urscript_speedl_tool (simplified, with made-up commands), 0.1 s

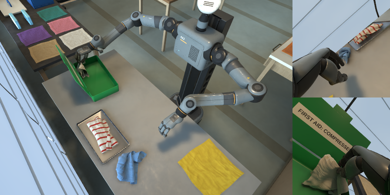R -485 984 1078, -40 88 -26, -74 -48 -48, 0, tips 17 36 123, 24 50 125, 6 48 125, -13 47 121. L 135 962 499, -14 98 -11, 78 18 60, 26, tips 17 -26 124, 25 -69 124, 6 -68 124, -14 -68 121. Base. Camera 1106, 2 80 60, 100 -3 0

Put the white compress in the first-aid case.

right: speedl(in_tool([0.000, -0.020, 0.010, 0.05, 0.00, 0.00]), a=5)
right: rq_move(254)
right: set_thumb([0.000, 0.000, 0.000])
right: set_index([0.000, 0.000, 0.000])
right: set_middle([0.000, 0.000, 0.000])
right: set_ring([0.000, 0.000, 0.000])
left: speedl(in_tool([0.000, 0.000, 0.000, 0.00, 0.00, 0.00]), a=5)
left: rq_move(184)
left: set_thumb([0.000, 0.000, 0.000])
left: set_index([0.000, 0.000, 0.000])
left: set_middle([0.000, 0.000, 0.000])
left: set_ring([0.000, 0.000, 0.000])
set_base([0.000, 0.000, 0.00])
